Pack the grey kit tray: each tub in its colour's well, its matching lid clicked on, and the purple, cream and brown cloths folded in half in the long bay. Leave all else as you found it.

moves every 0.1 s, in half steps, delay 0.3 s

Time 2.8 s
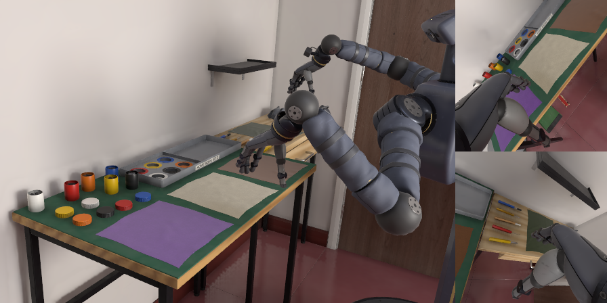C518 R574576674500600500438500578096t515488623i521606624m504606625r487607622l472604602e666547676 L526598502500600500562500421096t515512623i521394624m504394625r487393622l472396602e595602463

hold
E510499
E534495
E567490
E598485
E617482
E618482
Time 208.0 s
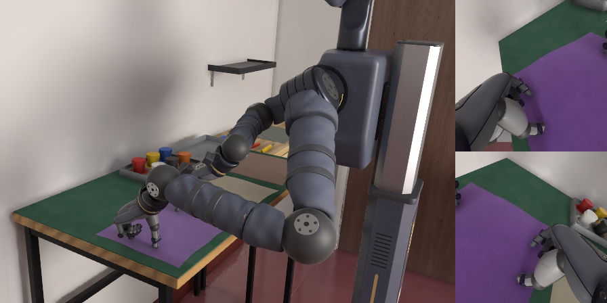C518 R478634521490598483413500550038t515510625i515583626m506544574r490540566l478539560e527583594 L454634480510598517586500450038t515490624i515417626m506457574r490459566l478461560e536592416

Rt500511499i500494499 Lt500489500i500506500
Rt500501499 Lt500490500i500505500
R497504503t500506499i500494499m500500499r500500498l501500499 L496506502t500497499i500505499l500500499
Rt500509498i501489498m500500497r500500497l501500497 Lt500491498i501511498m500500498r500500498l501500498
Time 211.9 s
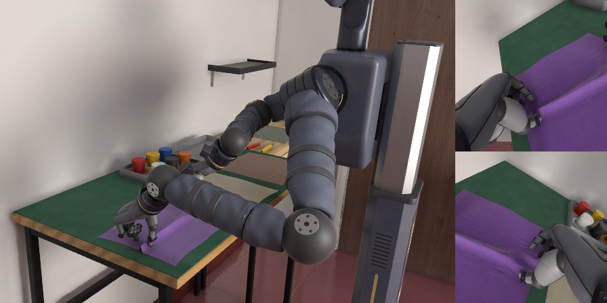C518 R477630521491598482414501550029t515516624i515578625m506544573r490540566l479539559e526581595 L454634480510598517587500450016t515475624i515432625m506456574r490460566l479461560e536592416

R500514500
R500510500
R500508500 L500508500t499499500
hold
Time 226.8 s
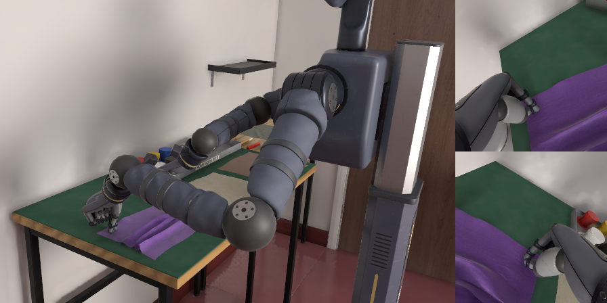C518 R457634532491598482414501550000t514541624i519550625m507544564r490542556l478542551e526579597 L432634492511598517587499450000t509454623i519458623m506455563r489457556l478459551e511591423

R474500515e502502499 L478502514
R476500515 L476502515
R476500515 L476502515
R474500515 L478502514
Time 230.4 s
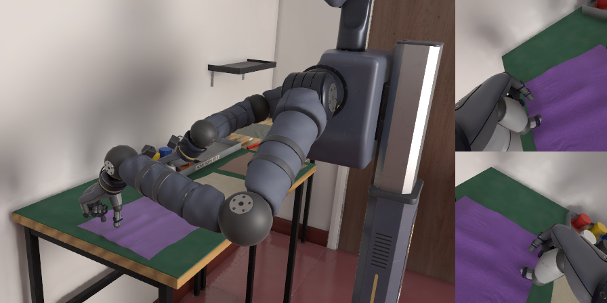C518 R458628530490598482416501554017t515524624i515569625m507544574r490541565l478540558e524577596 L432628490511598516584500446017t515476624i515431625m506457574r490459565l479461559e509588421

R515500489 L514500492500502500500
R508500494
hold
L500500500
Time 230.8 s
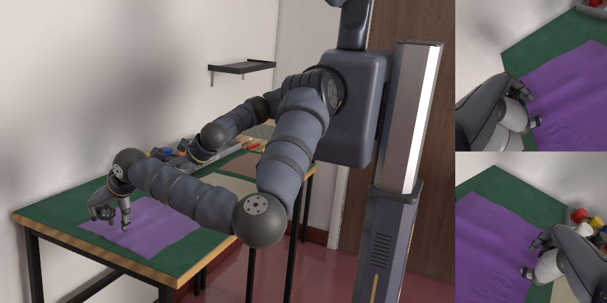C518 R464628526489598483417501555017t515524624i515569625m507544574r490541566l479539559e525578594 L437628487511598516583499445017t515476624i515431625m506457574r490459566l479461559e515587418

hold
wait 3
L502500499
hold
hold
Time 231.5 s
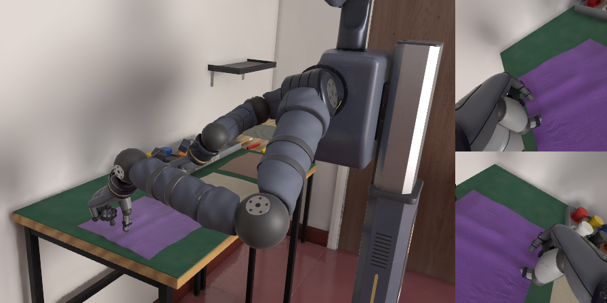C518 R465628526490598483417501555017t515524624i515569625m507544574r490541566l479539559e525578594 L438628486512598516583499445017t515476624i515431625m506457574r490459566l479461559e516587417

L500500500
hold
R500502500 L500502500
R500504500 L500504500
R500506500 L500506500
R502510499 L500510500
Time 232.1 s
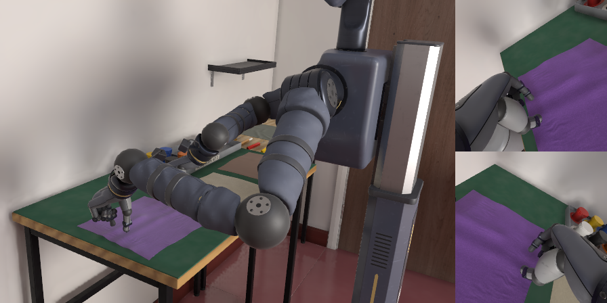C518 R465628526490598483417501555017t515524624i515569625m507544574r490541566l479539559e525578594 L438628486512598516583499445017t515476624i515431625m506457574r490459566l479461559e516587417

R502514499 L500514500
R502516499 L500516500
R500516500501500502500 L500514500501500502500
R500514500 L500514500
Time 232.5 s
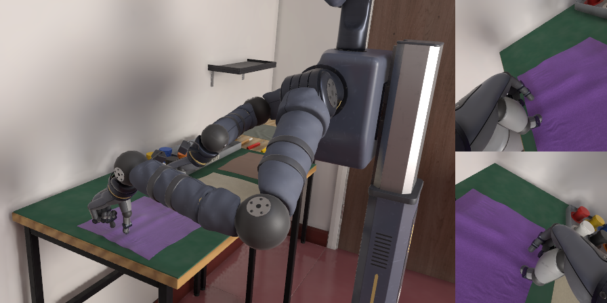C518 R465629526490598483417501555017t515524624i515569625m507544574r490541566l479539559e525579594 L438629486512598516583499445017t515476624i515431625m506457574r490459566l479461559e516587417

R502510499 L500512500
R502508499 L500508500
L500504500
L501504502t500499500
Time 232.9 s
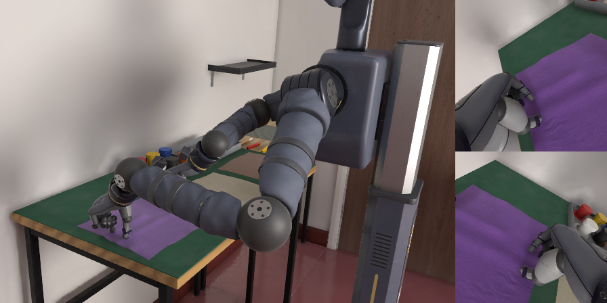C518 R465633526489598484417500555017t515524624i515569625m507544574r490541566l479539559e525580593 L438633486511598516583500445017t515476624i515431625m506457574r490459566l479461559e517589418

R498502501
hold
hold
Rt500505500i500496500 Lt500494500i500505500
hold
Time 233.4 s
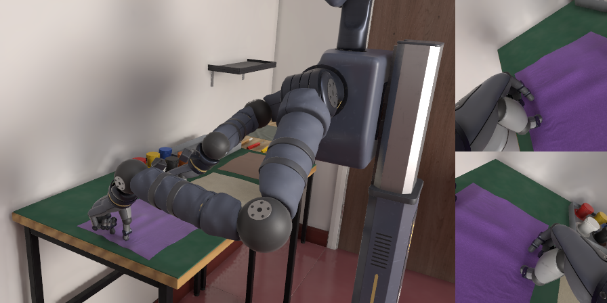C518 R465634526489598483417500555017t515524624i515569625m507544574r490541566l479539559e526580593 L438633486511598516583500445018t515476624i515431625m506457574r490459566l479461559e517589418

Rt500505500i500496500 Li500505500
Rt500506500i500495500 Lt500498499i500505500
Li500505500
Rt500507499i500495500 Li500505500
Rt500508499i500495500 Lt500499500i500505500
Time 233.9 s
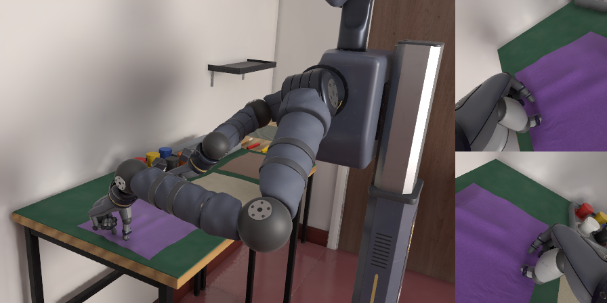C518 R465634525489598483417500555013t515527625i515566625m507544574r490541566l479539559e526580593 L438633486511598516583500445014t515475625i515435625m506457574r490459566l479461559e517589418

Rt500508499i500495500 Li501506500
Ri501495500 Li501507500
Rt500500499i500495500 Li501507500
Ri501495500 Li501508498
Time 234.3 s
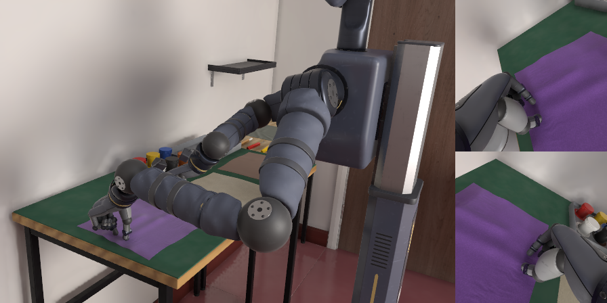C518 R465634525489598483417500555005t515531625i516559626m507544574r490541566l479539559e526580593 L438633486511598516583500445012t515476625i516441626m506457574r490459566l479461559e517589418

Rt500499500i501494499 Lt501496500i501504499
Ri501494498 Lt501490498i501506498m500500499r500500499
Lt501485497i501508497m500500497r500500497l500500497
Rt500503499 Ll501500497
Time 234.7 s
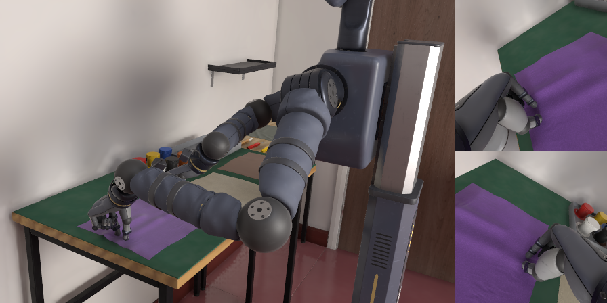C518 R465634526489598483417500555001t515533624i516554626m507544574r490541566l479539559e526580593 L438633486511598516583500445008t515476625i517450625m506457574r490459566l479461559e517589418

Rt501508498i501496499m500500498r500500498l500500498 Lm500500497r500500497
Rt501509497i501495498m500500497r500500497l501500497 Lt500499500i500498500m500500502r500500502l500500502
Rt501507498m500500497r500500497 Lt500495499i500503499m500500501r500500501l500500501
R500500500t500503501i499500500m499500502r500500502l500500502 Lt500492498i501505498m500500497r500499498l500499498
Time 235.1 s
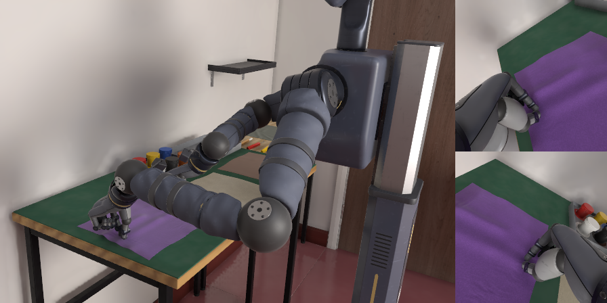C518 R465634526489598483417500555000t515533624i517548624m507544574r490541566l479539559e526580593 L438634486511598516583500445000t515468624i518457623m506456572r490459564l479461557e517589418

Ri500501501 Lm500500497r500500497
Rt500504500m500500503 Lm500500497r500500497
R500498500t500506500i500497499r500500501 L500500500m500500497r500500497l500499498
R498492501t500506500i500497499 L500492500m500500497l500499498
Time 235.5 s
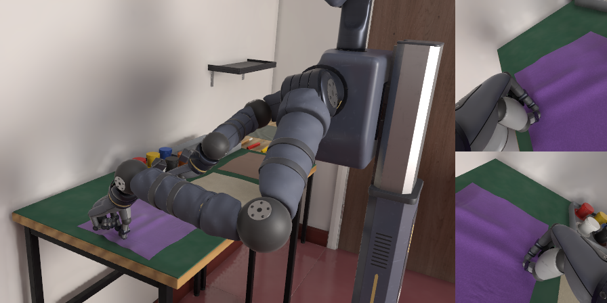C518 R465634526489598484417500555000t515536624i517548624m506544572r490540563l479539557e526580593 L438634486511598516583500445000t515468624i518457623m506456571r490459563l479460557e517589418

R498490501t500507499 L498490501m500500497r500499497l500499498
Rt500508499 Lm500500497r500499497l500499498
Rt501506498
R500498500t501510496i501492497m500500497r500500498l501500498 Lm500499498r500499498l500500498
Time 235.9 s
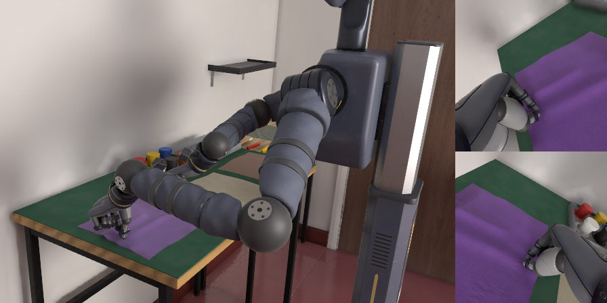C518 R465633526489598484417500555000t514539626i517551625m506544574r490540566l478539559e525580593 L438633486511598516583500445000t515468624i518457623m506456567r490459559l478459553e517589418

Rt502512495i502489496r500500497 Li500501499
Rt501507498i501495498m500500497r500500497l501500497 Lt500497500i499497501m500499500r500499500l501501500
Rt501505498i501496499m500500497r500500498 L502498499t500499500i499496501m500500501r500500501l500501501
Rt501496500i500505501m500500499l500500499 Lt500504500i498487503m500501503r500500503l500501501
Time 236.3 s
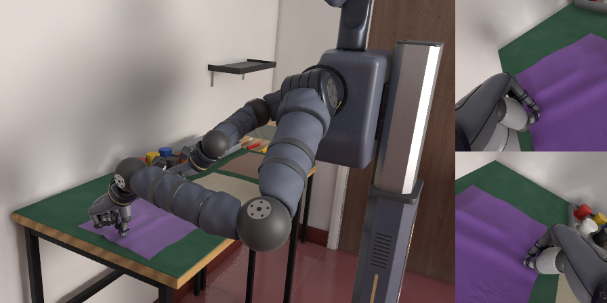C518 R465632526489598484417500555000t514541625i517551626m506544574r490540565l479539559e525580593 L438632486511598516583500445000t515468624i518457623m506456564r490458557l478458551e517589418

Rt501480501i499521502m500500502r500500502l500500502 Lt500515501i498477504m500500506r500501503l501501505
Rt501471500i498530500m500500504 Lt500521501i497466503m500500506r500502507l501501504
Rt500474499i498529500r500500502 Lt500518500i498469500m500500506r500501504l501501506
Ri500516497m500500502r500500502l500500502 Li499481497m500500502
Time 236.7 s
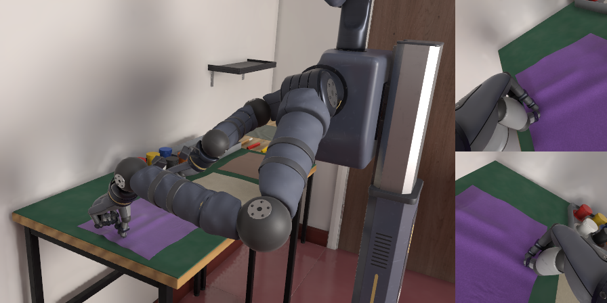C518 R465632526489598484417500555000t514540625i517552626m506544570r490540562l479539556e525580593 L438632486511598516583500445000t515469624i518454624m506456565r490458557l478459552e517588418

Ri500506498 Li500491498m500500502r500500502l500501502
Rt500499500 Lm500500502l500500501
Lr500500502l500500501
Lr500500502
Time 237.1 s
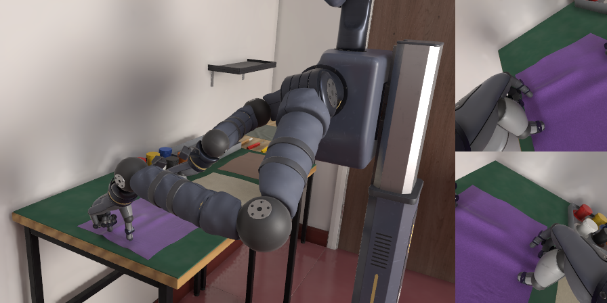C518 R465632526489598484417500555037t515511624i515583627m506544574r490540565l479539559e525580593 L438632486511598516583500445037t515489624i515419626m506456572r490459563l479461558e517588418

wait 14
R502498499
R502498499499500498500
hold
hold
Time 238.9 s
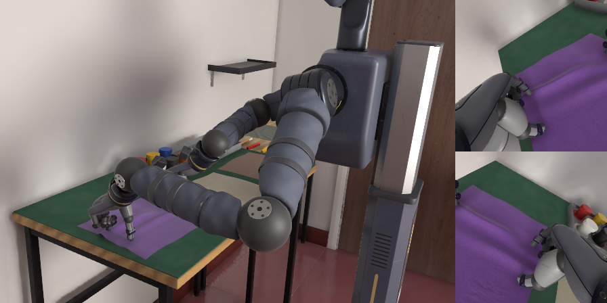C518 R465632526489598484417500555039t515510624i515584625m506544574r490540566l479539560e525580593 L438632486511598516583500445040t515491624i515416625m506456574r490459566l479461560e517588418

L500498500
hold
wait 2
R501502502 L501502502
R501504502 L501504502
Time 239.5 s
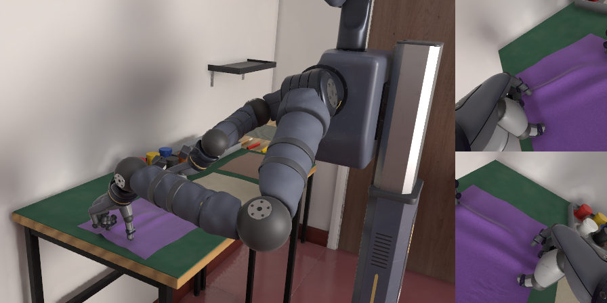C518 R465632526490598483417501555039t515510624i515584625m506544574r490540566l479539560e525579593 L438632486511598516583500445040t515491624i515416625m506456574r490459566l479461560e517588418

R500508500 L500508500
R500510500 L500510500
R500508500 L500508500
L500504500
R500504500
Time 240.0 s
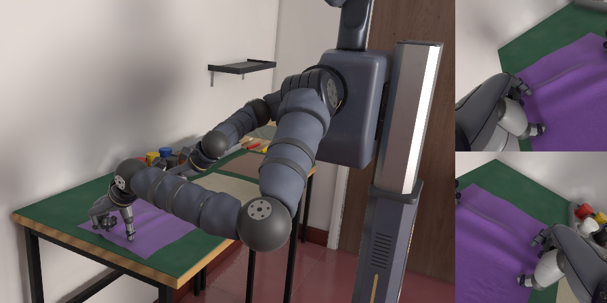C518 R465633526490598483417501555039t515510624i515584625m506544574r490540566l479539560e525580593 L438633486511598516583500445040t515491624i515416625m506456574r490459566l479461560e517589418

Lt500499500
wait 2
Rt500508500i500492500 Lt500491500i500508500
Rt500502500i500498500 Lt500498500i500501500
Rt500506500i500493500m500500498r500500498l500500499 Lt500493500i500506500m500500499r500500499l500500499
Rt501510499i501489499m500500497r500500497l501500497 L500506500t501489499i501509499m500500497r500500497l501500497
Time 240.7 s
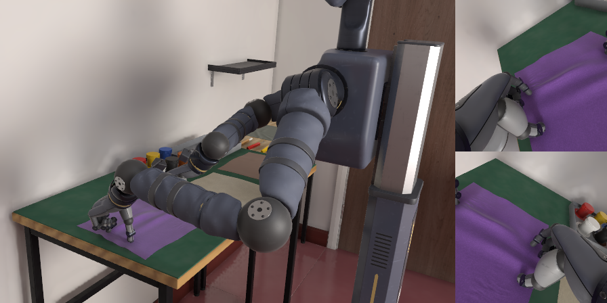C518 R465634526489598483417500555039t515510624i515584625m506544574r490540566l479539560e525580593 L438634486511598516583500445040t515491624i515416625m506456574r490459566l479461560e517589418

Rm500500497r500500497 Lt501488499i501510499
Rt501510499i501490499m500500497r500500497l501501497 Lt501488499i501509499m500500497r500500497l501499497
Rt500509499i500492499m500500497r500500497 Lt500488499i500507499m500500497r500500497
Rt500508499i500493499m500500497r500500497l500500498 Lt500489499i500506499m500500497l500500498
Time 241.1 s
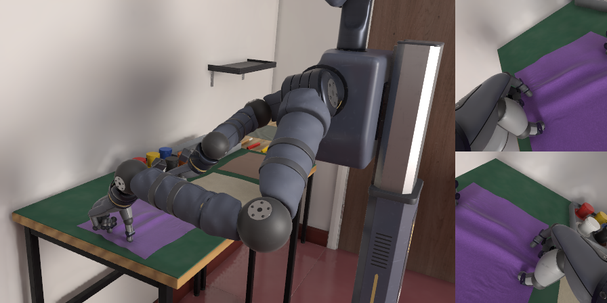C518 R465634526489598483417500555031t515515624i515579625m506544572r490540564l479539558e525580593 L438634486511598516583500445034t515488624i515422625m506456572r490459565l479461558e517589418

Rt500507499i500493499m500500497r500500497l500500498 Lt500489499i500505500m500500497r500500497l500500498
Rt500502500i500497500m500500497l500500498 Lt500489499i501504500m500500497l500500498
Rt500499501i500500501m500500497r500501498l500501498 Lt499501501i499494502m500501503r500500502l500500502
Rt500499501i500500501m500500499r500502499l500501500 Li499493501m500500504
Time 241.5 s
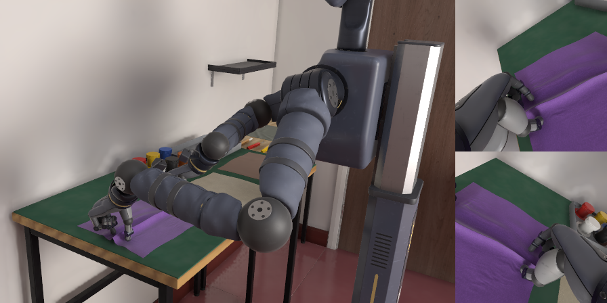C518 R465634526490598483417501555015t516526623i516569624m506544568r490540561l479540555e526580593 L438634486511598516583500445021t516480624i516432624m506456568r490459561l479460555e517589418

Rt499500500m500500501r500501501 Lt498504501m500500506
Rt500501500i500499500m500500502 Li499496500m500500502r500500502l500500502
Rt499501500m500500503r500500502l500499501 Lt498503500m500500502
Rt499500500i499500500l501499502 Lt498503500m500500502r500500502l500500502
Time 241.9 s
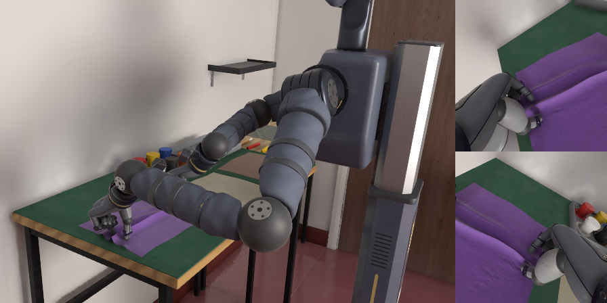C518 R465634526490598483417501555012t516528624i516566625m506544565r490541558l479541553e525580593 L438634486511598516583500445018t516477624i516431625m506457569r491460562l479460556e517589418

Ri499501500m500500503r500500502 Lr500500502l500500502
R500500500r500499502l500500502 L502504499t498503500
Rt500499501m500500502r500499502 L502502499t498504500
Ri500501501m500500502l500500502 Lm500500501
Rr500500502
R500500500m500500502 L500500500
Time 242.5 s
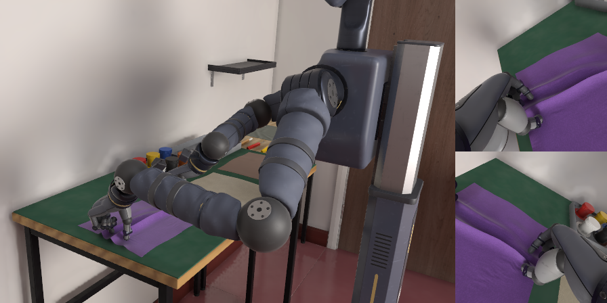C518 R465634526490598483417501555011t515528624i515566625m507543570r490541562l479540556e525580593 L438634486511598516583500445021t515478624i515428625m506457574r491460565l478460559e517589418

Rt500501500i500499500 L500500500499500498500
R500500500499500498500t500501500 L498500501498500496500i500501500
R502498499497500497500 L498498501
Rt500495500i500504500m500500502r500500502l500500501 L500498500499500498500t500498500
Rt500493500i500507500 L500498500499500498500t501498500
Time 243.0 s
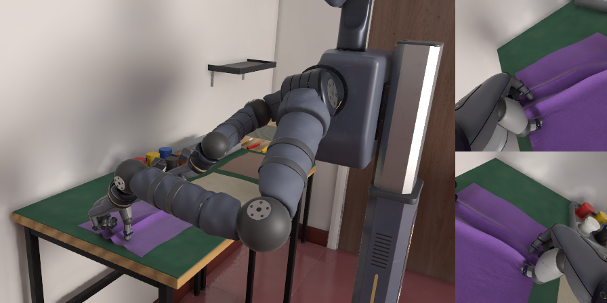C518 R465634526490598483417501555011t515528624i515566625m507543572r490541564l479540558e525580593 L438633486512598516583499445024t514481624i515427625m506457574r491460565l478460559e517589418

Lt501498500
Rl500499501
hold
Rt500506500i500496500 Lt500495500i500505500
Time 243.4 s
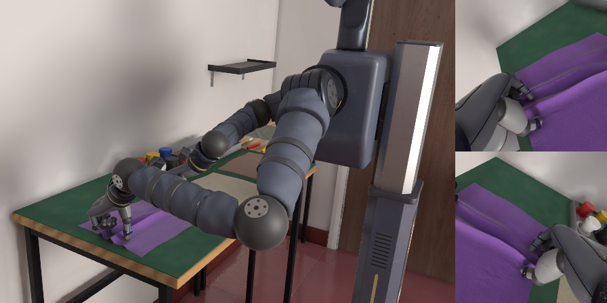C518 R465633525491598482417503555018t515523624i516571625m507543574r490540566l479540559e526580593 L438633486514598515583497445022t514480624i515428625m506457574r491460565l478460559e516588418

hold
Ri500496500 Lt500496500i500505500
Rt500505500i500496500 Lt500496500i500505500
Ri500496500 Lt500496500i500505500
Rt500504500i500496500 Lt500496500i500505500
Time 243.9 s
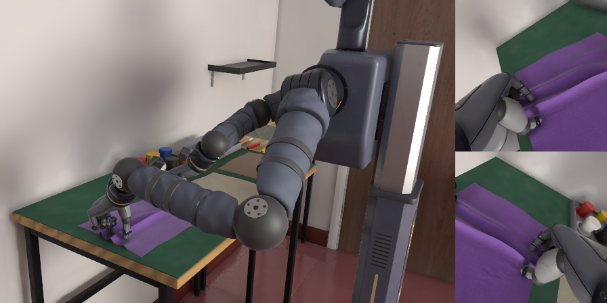C518 R465633525491598482417503555015t515526624i516570625m507543574r490540566l478539560e526580593 L438633486513598515583497445017t515476624i515431625m506457574r491460565l478460559e516588418

Rt500504500i500495500 Lt500496500i500505500
Rt500504500i500495500 Lt500496500i501505500
Rt500504500i500495500 Lt500496500i501505500
Rt499504500i500495500 Lt500496500i501505500
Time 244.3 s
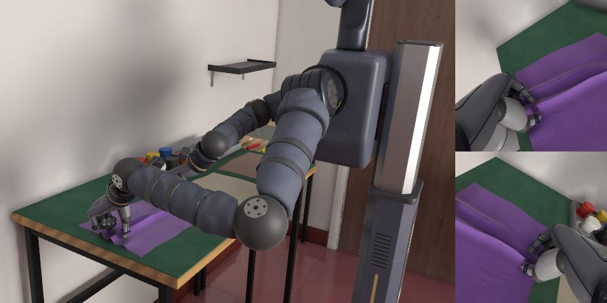C518 R465633525491598482417503555007t515532624i516565625m507543574r490540566l478539560e526580593 L438633486513598515583497445008t515471624i515438625m506457574r491460565l478460559e516588418

Rt499505500i500495500 Lt500496500i500505500
Rt500505500i501495500 Lt500496500i500505500
Rt500505500i501494500 Lt500495500i501506499
Rt500506500i501494500 Lt500495500i501506499
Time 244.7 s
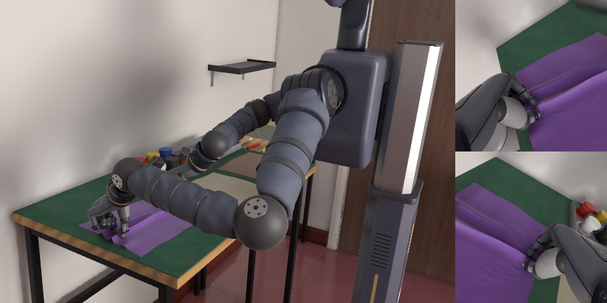C518 R465633525491598482417503555000t515536625i516559626m507543574r490540566l478539560e526580593 L438633486513598515583497445001t515466624i516443626m506457574r491460565l478460559e516588418

Rt500507499i501493498 Lt500494500i501506499
Rt500506499i500494498 Lt500493499i501506498
Rt501511496i502489496m500500499r500500499l501500499 Lt500494499i501505499
Rt502518493i503484494m500500497r500500497l501500497 Lt500487496i501511497m500500498r499500499l501500499
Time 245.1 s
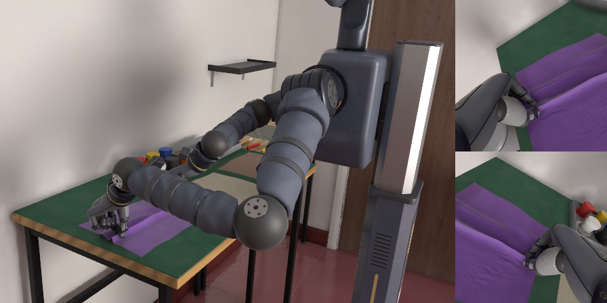C518 R465633525491598482417503555000t515539626i516555626m507543574r490540566l478539560e525580593 L438633486513598515583497445000t515463625i516446626m506457574r491460565l478460559e516588418

Rt502523491i503480492 Lt501481493i503517493m500500497r500500497l501500497
Rt502525491i503480491m500500497r500500497l501500497 Lt502478491i504521491m500500497r500500497
Rm500500497r500500497 L500504500t502476491m500500497r500500497l500500498
Rm500500497l500500498 Li504520491m500500497r500500497l500500498
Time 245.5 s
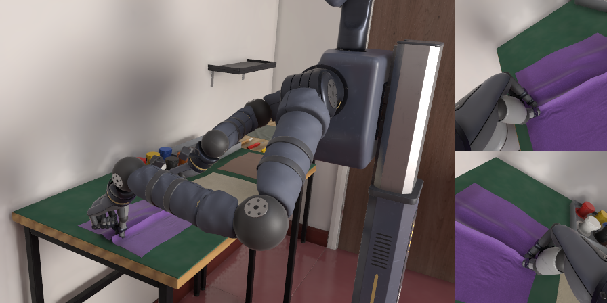C518 R465633525491598482417503555000t515537626i517551626m507543573r490540565l479539558e525580593 L438633486513598515583497445000t515463626i516447626m506457574r490460565l479460559e516588418

Rm500500497r499500497l500500498 Lm500500497l500500498
Rm500500497l500500498 Lm500500497r500500497l501499498
Rm500500497r500501497l500501498 Lm500500497l501499498
Rm500500497l500501498 Lm500500497r500499497l500499498
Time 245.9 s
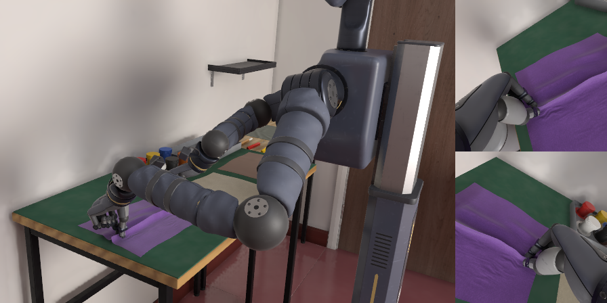C518 R465633525491598482417503555000t515539626i517553626m507543569r491540561l479539555e526580593 L438633486513598515583497445000t515462625i517448626m506457570r490460561l479460556e516588418

Rr500501498 Lm500500497l500500498
Rm500501498l500501499 Ll500499498
Rr499501499 Lm500499498r499499499
Rm500501499l500501499 Ll500499499
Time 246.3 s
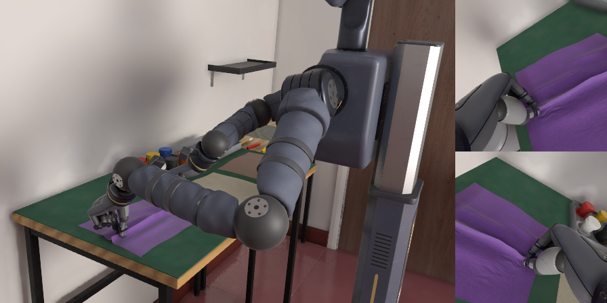C518 R465633525491598482417503555000t515539626i516553626m507543565r490541558l479540552e526580593 L438633486513598515583497445000t515462625i517448626m506457566r490460558l479459553e516588418

Rr500501499l500501499 Lm500499499r499498499
Rr500501499
Rr500501499
hold
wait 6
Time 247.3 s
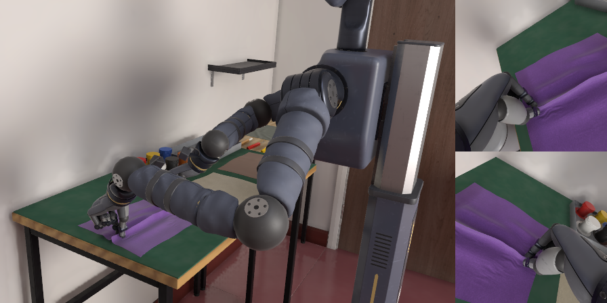C518 R465633525491598482417503555000t515539626i516553626m507545563r490543556l478542550e526580593 L438633486513598515583497445000t515462625i517448626m506455563r490457556l478458551e516588418

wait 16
R498498501 L500502500
R498496501 L498498501
R498492501 L498494501
R498486501 L500488500
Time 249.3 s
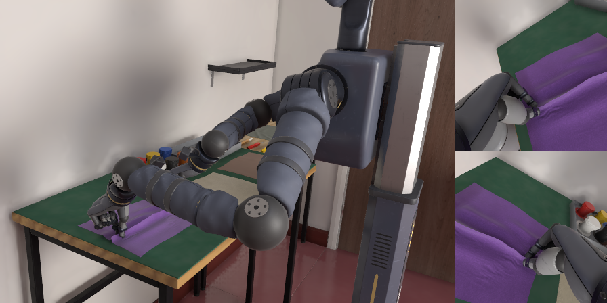C518 R465633525491598482417503555000t515539626i516553626m507545563r490543556l478542550e526580593 L438633486513598515583497445000t515462625i517448626m506455563r490457556l478458551e516588418

R498482501 L501484502
R498480501 L499482503
R496480502 L499480503501500502500
R495480504501500502500 L499480503
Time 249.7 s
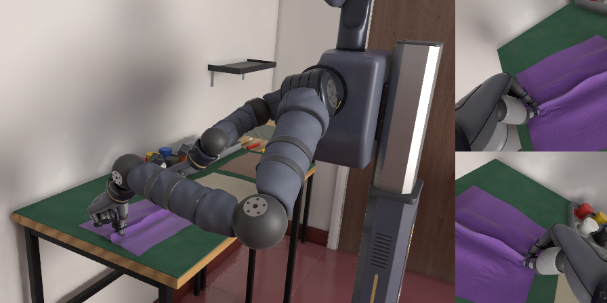C518 R465631526491598482417503556000t515539626i516553626m507545563r490543556l478542550e525579594 L438631486513598515583497445000t515462625i517448626m506455563r490457556l478458551e515587418

R493482505 L497482503501498502500
R493482505503498501500 L494482502
R493484505503498501500 L496484502501500502500
R495486504501498502500 L499486503501500502500
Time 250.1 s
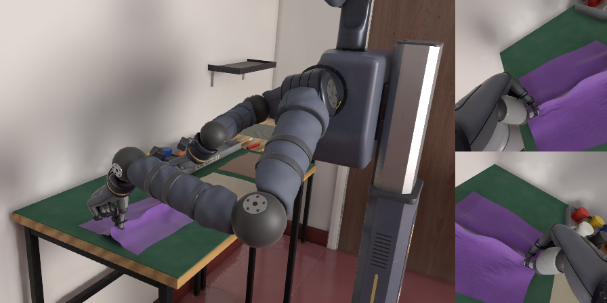C518 R464627526490598482417502555000t515539626i516553626m507545563r490543556l478542550e524577594 L437627487513598516583498445000t515462625i517448626m506455563r490457556l478458551e515586418

R497490503 L499490503
R499494503 L499492503
hold
R500498500
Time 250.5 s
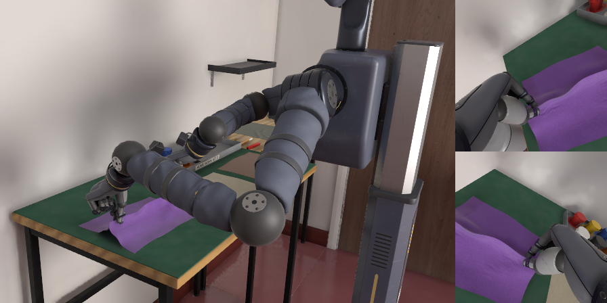C518 R463623527490598483416500554000t515539626i516553626m507545563r490543556l478542550e523575595 L437623487511598516584500445000t515462625i517448626m506455563r490457556l478458551e514585417

hold
hold
hold
hold
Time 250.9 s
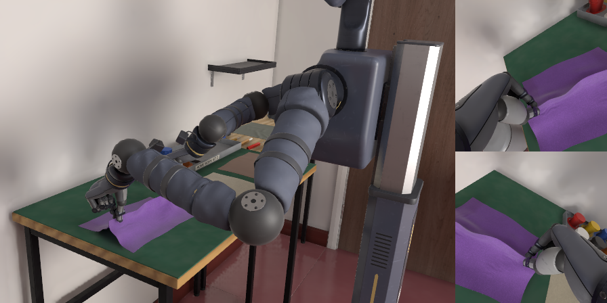C518 R463623527490598483416500554000t515539626i516553626m507545563r490543556l478542550e523574595 L436623488511598516584500445000t515462625i517448626m506455563r490457556l478458551e514585417

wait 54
R499492503501500502500 L498492501501498502500
R495482504 L496482502
R492470506501498502500 L495470504501500502500
R492462508501498502500 L493460505502500504500
R489454511502498504500 L490450506503498503500
R486444514503498503500e488452512 L488442507503496503500
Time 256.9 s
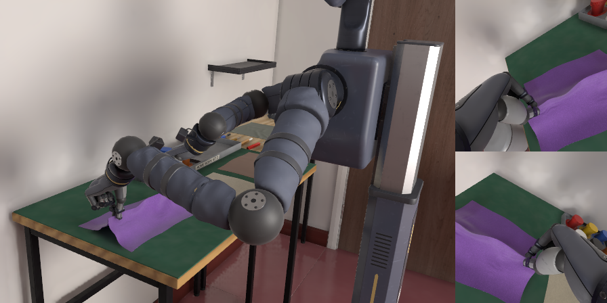C518 R462620528489598484416499554000t514539626i516553626m507545563r490543556l478542550e523573596 L436621488510598517584500446000t515462625i517448626m506455563r490457556l478458551e513585417

R487434521504498505500e489444520 L491432515502496504500
R490428528502496506500e493438529 L496428526502498506500
R500432541502496506500e501436543 L504430540504498505500
R509438553504498505500e509448553 L513438551504498505500
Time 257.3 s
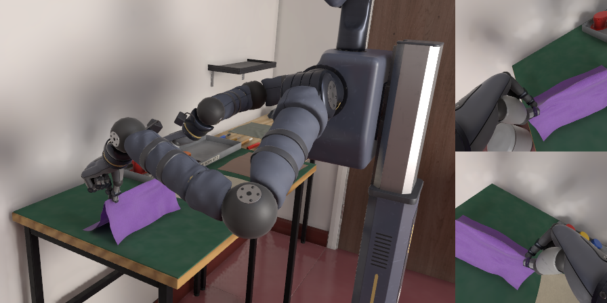C518 R459607531486598485415495552000t514539626i516553626m507545563r490543556l478542550e521563599 L433607490507598519585504448000t515462625i517448626m506455563r490457556l478458551e509580417

R517452562504498505500 L521452561502498506500
R524464568 L528466566502498504500
R530478572501498502500 L534478570
R535490572 L537490573503500501500
